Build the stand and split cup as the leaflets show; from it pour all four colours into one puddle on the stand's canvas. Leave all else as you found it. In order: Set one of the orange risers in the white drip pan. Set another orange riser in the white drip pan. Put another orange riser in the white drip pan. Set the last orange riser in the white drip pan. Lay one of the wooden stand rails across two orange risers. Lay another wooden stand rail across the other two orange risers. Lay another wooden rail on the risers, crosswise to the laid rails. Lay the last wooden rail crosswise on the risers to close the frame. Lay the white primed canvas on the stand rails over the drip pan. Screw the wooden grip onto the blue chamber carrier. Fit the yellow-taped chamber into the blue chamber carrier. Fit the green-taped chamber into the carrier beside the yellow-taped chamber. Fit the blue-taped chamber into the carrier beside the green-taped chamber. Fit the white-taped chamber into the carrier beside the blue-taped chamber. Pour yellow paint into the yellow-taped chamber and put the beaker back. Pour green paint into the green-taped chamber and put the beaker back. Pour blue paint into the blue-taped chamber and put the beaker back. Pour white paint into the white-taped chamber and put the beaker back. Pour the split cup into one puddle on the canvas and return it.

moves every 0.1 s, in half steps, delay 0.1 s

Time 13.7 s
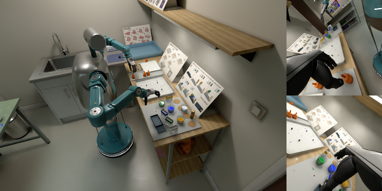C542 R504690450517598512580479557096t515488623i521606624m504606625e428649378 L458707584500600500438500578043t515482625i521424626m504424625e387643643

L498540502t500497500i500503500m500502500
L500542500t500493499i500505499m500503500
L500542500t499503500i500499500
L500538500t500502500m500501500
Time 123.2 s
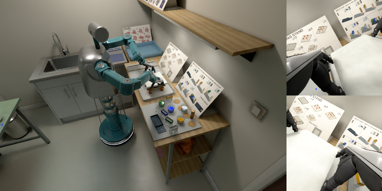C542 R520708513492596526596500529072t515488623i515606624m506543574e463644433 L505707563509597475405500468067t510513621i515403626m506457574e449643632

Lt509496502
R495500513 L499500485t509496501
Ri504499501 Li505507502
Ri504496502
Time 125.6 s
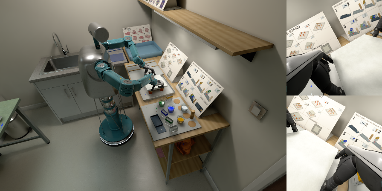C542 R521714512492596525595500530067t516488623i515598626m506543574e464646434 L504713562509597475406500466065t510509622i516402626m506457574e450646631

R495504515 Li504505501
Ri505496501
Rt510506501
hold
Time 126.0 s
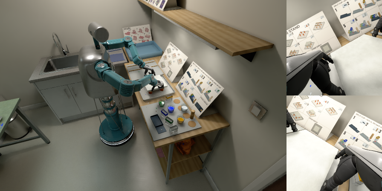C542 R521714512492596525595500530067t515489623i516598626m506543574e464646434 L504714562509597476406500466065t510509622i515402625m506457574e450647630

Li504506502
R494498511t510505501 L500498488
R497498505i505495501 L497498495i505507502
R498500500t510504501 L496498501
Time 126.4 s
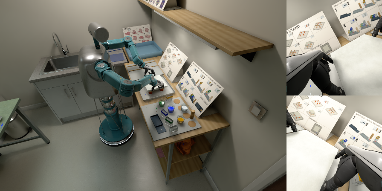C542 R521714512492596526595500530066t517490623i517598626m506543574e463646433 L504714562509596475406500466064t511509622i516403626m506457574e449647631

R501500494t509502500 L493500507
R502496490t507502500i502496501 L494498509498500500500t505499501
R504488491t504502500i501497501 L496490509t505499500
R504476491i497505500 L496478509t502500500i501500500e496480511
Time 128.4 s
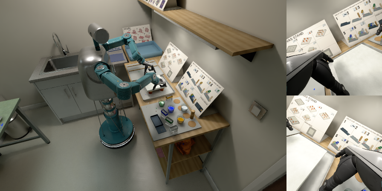C542 R524701497492596526595500530071t515488623i516605624m506543574e462642419 L505701555509596474406500466071t515512623i516396624m506457574e450638625

B497458500
B496454499
B496449499
R500500500 B497445500
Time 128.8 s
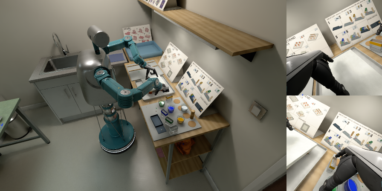C542 R528701477492596526595500530071t515488623i516605624m506543574e466642399 L509701535509596474406500467071t515512623i516396624m506457574e454638605

B496441500
B496437499
B495434499
B495432499
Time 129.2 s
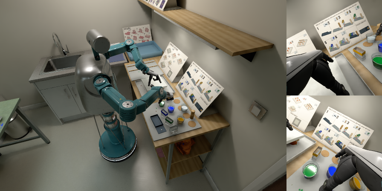C542 R534701450492596526595500530071t515488623i516605624m506543574e472642372 L515701508509596474406500467071t515512623i516396624m506457574e460638578

B495430499
B495429499
B495428499
B495427499
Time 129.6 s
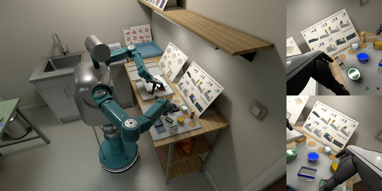C542 R541701419492596526595500530071t515488623i516605624m506543574e478642341 L522701477509596474406500467071t515512623i516396624m506457574e467638548

B495427499
B495428499
B495429499
B495430499
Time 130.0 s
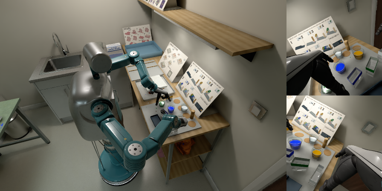C542 R547701387492596526596500530071t515488623i516605624m506543574e484642310 L528701446509596474406500467071t515512623i516396624m506457574e474638516

B495432499
B496435499
B496438500
B496441500
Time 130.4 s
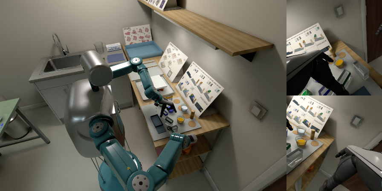C542 R553701359492596526596500529071t515488623i516605624m506543574e490642282 L534701417509596474405500467071t515512623i516396624m506457574e480638488

B496445499
B497450499
B497455499
B497460500
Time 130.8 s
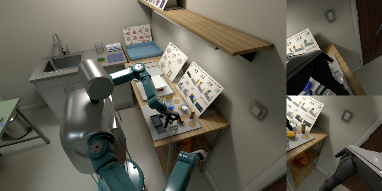C542 R558701336492596527596500529071t515488623i516605624m506543574e494642260 L539701395509596474405500468071t515512623i516396624m506457574e485638466

B497464500
B498470500
B498476499
B499482499
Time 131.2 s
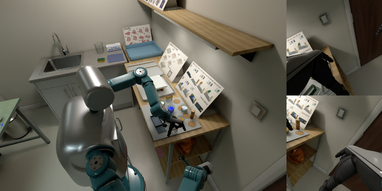C542 R560701323492596527596500529071t515488623i516605624m506543574e497642246 L542701381509596474405500468071t515512623i516396624m506457574e487638453

B499488500
B500494500
hold
hold
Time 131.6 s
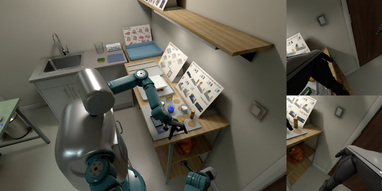C542 R561701320492596527596500529071t515488623i516605624m506543574e497642243 L542701378509596474405500468071t515512623i516396624m506457574e488638449

hold
hold
hold
Lm500500501
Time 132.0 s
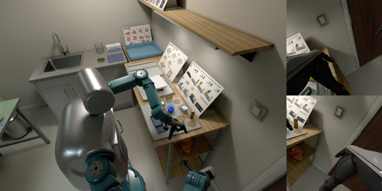C542 R561701320492596526596500529071t515488623i516605624m506543574e497642243 L542701378509596474405500468071t515512623i516396624m506457574e488638449

Li501498500m499499514
Li504498500m498486535
Li505499500m498456547
Lm499446535
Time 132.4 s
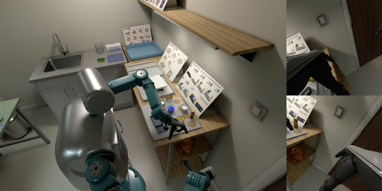C542 R561701320492596526596500529071t515488623i516605624m506543574e497642243 L542701378509596474405500468078t515512623i519394624m504444610e488638449

Lm500452516
Lm500474502
Lm500488500
Li500502500m500499499
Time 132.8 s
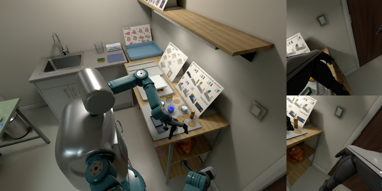C542 R561701320492596526596500529071t515488623i516605624m506543574e497642243 L542701378509596474405500468096t515512623i521395624m504396625e488638449

L506498509502500500500t500494501i500510501m500508500
L516496522t500489501i500515501m500512500
L530494541506500501500t500488501i500514501m500512500
L545496560507502504500t500487500i500512500m500512500
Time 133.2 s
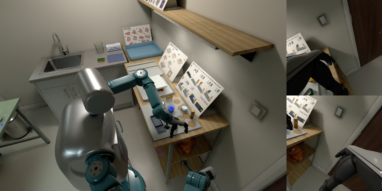C542 R561701320492596526596500529071t515488623i516605624m506543574e497642243 L546700383508597476405500468080t515502624i521409625m504406625e487638451

L556498577511502504500t500488500i500512500m500512500
L560498584512500502500t500487500i500511500m500512500e490490516
L562496586512500502500t500488500i500505500m500511500
L564496587512502502500t500490500i500505500m500505500
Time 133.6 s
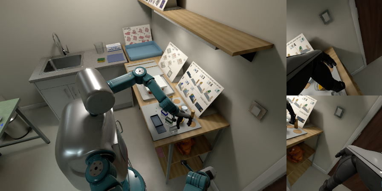C542 R561701320492596526596500529071t515488623i516605624m506543574e497642243 L558700399506599484405500469051t515488624i521422626m504421625e485636455

L564500587511502504500t500497500m500504500
L564500587511500504500t500497500
L564498587512500502500i500502500m500502500
L562498584514502503500t500492499i500506499m500503499e510508480
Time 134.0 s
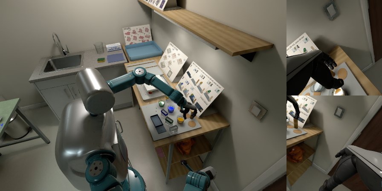C542 R561701320492596526596500529071t515488623i516605624m506543574e497642243 L571700418502600492405500469043t515482624i521425626m504425625e486639454

L557498579512502502500t500499500i500502500m500501500e513508474
L549498567510502502500i500499500m500499500
L538500553508500502500
L526498534506500499500
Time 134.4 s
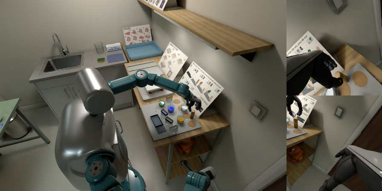C542 R561701320492596526596500529071t515488623i516605624m506543574e497642243 L581699432500600498404499471040t515481624i521426625m504425625e489641448

L514500519504500499500
hold
L502500502
hold
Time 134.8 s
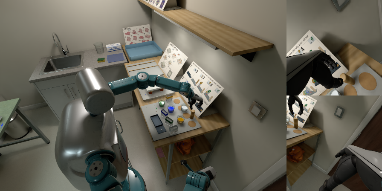C542 R561701320492596526596500529071t515488623i516605624m506543574e497642243 L583699435500600500404500471041t515481624i521425625m504424625e489642447

hold
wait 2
L494518499t500499500i500502500m500502500
L490538498t500496500i500503500m500501500
L492548498t500499500i500501500m500502500
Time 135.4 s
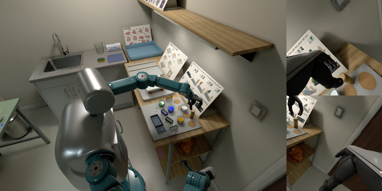C542 R561701320492596526596500529071t515488623i516605624m506543574e497642243 L582703435500600500404500471039t515480624i521427625m504426625e489644448

L496548499t500496500i500503500
L500540500t500501500i500499500
L500534500
L500518500
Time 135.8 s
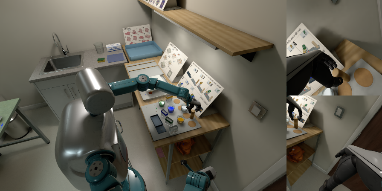C542 R561701320492596526596500529071t515488623i516605624m506543574e497642243 L582711435500600500404500471037t515479624i521427625m504427625e489648447

hold
L500500500
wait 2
Lt500495500i500505500m500505500
hold
Lt500495500i500505500m500505500
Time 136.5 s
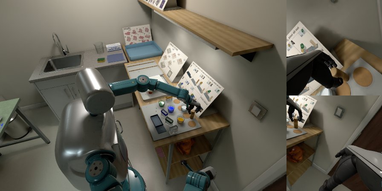C542 R561701320492596526596500529071t515488623i516605624m506543574e497642243 L582712435500600500404500471034t515478624i521429625m504429625e489649447

Lt500496500i500505500m500505500
Lt500496500i500505500m500505500
Lt500496500i500505500m500505500
Lt500501500i500501500m500505500
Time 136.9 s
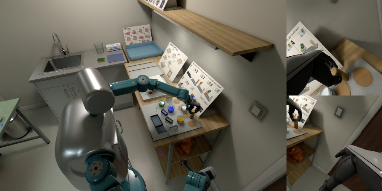C542 R561701320492596526596500529071t515488623i516605624m506543574e497642243 L582712435500600500404500471024t515473625i521434626m504435625e489649447

Lt500494499i500504499m500501500
Lt501482495i500511497m500504498
Lt503471490i500517494m500507496
Lm500508496
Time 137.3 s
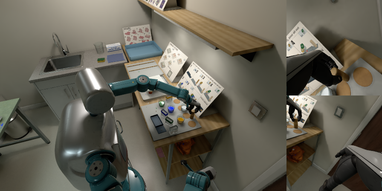C542 R561701320492596526596500529071t515488623i516605624m506543574e497642243 L582712435500600500404500471020t515472624i521436625m504436625e489649447

Lt503473490i499518493m500510496
hold
Lt503473490i498519493
Lt503472489m501510496
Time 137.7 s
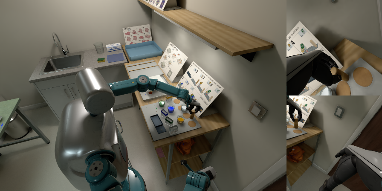C542 R561701320492596526596500529071t515488623i516605624m506543574e497642243 L582712435500600500404500471019t515471624i522437625m504436625e489649447

L500496500t503471489i498519493
L500478500t503470488
L500456500i498520492m500511496
L500430500e498458508
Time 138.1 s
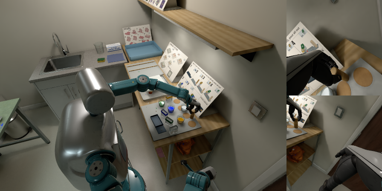C542 R561701320492596526596500529071t515488623i516605624m506543574e497642243 L582710435500600500404500470019t515471624i521437625m504436625e489647448

L496414497500498500500e496444507
L481426492500488500500e491446514
L462452484500478502500
L447478479500470502500
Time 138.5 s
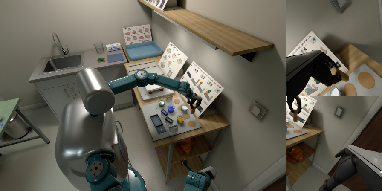C542 R561701320492596526596500529071t515488623i516605624m506543574e497642243 L579695433500600500406500465019t515471624i520436625m503437625e487636451

L440492473500464500500
L435498470500462500500
L435498470500460500500
L434500472500460502500e499478494
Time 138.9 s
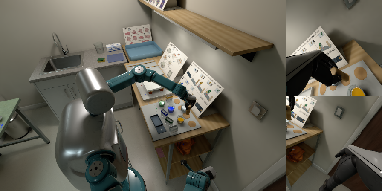C542 R561701320492596526596500529071t515488623i516605624m506543574e497642243 L566693428501600500418501443019t515471624i520436625m503437625e485631454

L435502470500460502500
L433502470500460502500
L433500470500460502500
L435500468500462502500
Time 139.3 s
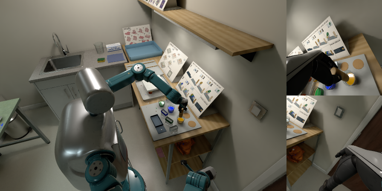C542 R561701320492596526596500529071t515488623i516605624m506543574e497642243 L553693422500600500437500422019t515471624i520436625m503437625e485628452

Re500502500 L435500468500462502500e508492479
L435502468500460502500e506492479
L433500470500460500500
L433500470500460502500
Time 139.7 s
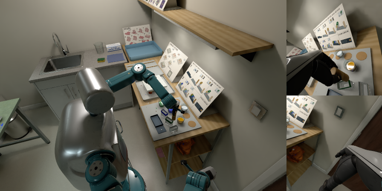C542 R561701320492596526596500529071t515488623i516605624m506543574e497642243 L539693416500600500462500408019t515471624i520436625m503437625e486627448

L435502470500460502500e510502480
L435502468500460502500e506484473
L437504471500464502500e502468470
L451514478500472502500t502470488e502472470
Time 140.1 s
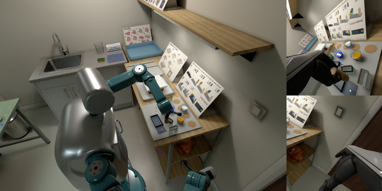C542 R561701320492596526596500529071t515488623i516605624m506543574e497642243 L525693410500600500489500401019t515471624i520436625m503437625e488624443

L468528485500480502500
L485534493
L495532497500496502500
L500518500
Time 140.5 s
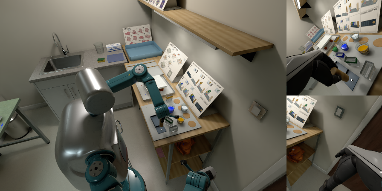C542 R561701320492596526596500529071t515488623i516605624m506543574e497642243 L519698407500600500501500400019t515471624i520436625m503437625e489625441

hold
hold
hold
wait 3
L502516498500500498500
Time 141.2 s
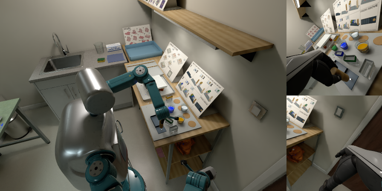C542 R561701320492596526596500529071t515488623i516605624m506543574e497642243 L519700407499600500501500400019t515471624i520436625m503437625e489626441

L505532497502500498500
L505536497
L502530498502500500500
L500524498
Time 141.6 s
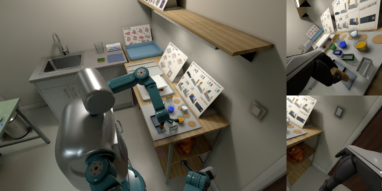C542 R561701320492596526596500529071t515488623i516605624m506543574e497642243 L520706407500600501501501400019t515471624i520436625m503437625e491630439

L500520500t501471488
L500516500
L500514500
L500508500
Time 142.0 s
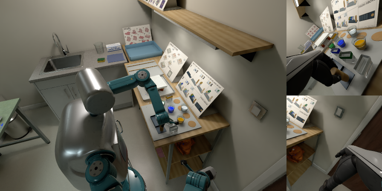C542 R561701320492596526596500529071t515488623i516605624m506543574e497642243 L520710407500600502501502400019t514471624i520437625m503437625e491632438

hold
hold
L500504500500516500500
L500506500500536500500
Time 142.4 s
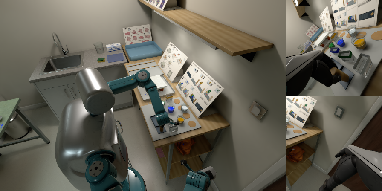C542 R561701320492596526596500529071t515488623i516605624m506543574e497642243 L520711407500600501500501400019t514471624i520437625m503437625e491632438

L500506500500566500500e490478520
L500506500500592500500e483488543
L500506500500608500500e475512572
Re500498500 L502506502500612500500
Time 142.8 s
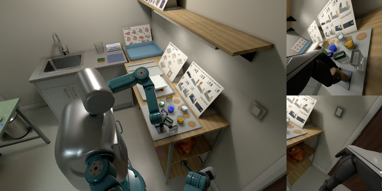C542 R561701320492596527596500529071t515488623i516605624m506543574e497643243 L520711407501600502451502413019t513471624i520437625m503437625e488630447

L502506502500612500500
L502506502500610500500t504469488i500518493
L498506502500610500500
L498506502500612500500
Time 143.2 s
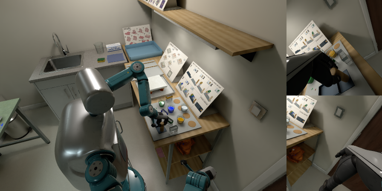C542 R561701320492596527596500529071t515488623i516605624m506543574e497642243 L520711407502600500404502473019t513471624i520438625m503437625e477627464

L500506502500612500500e437502569
L500508502500606500500
L502506502500574500500
L504506501500542500500
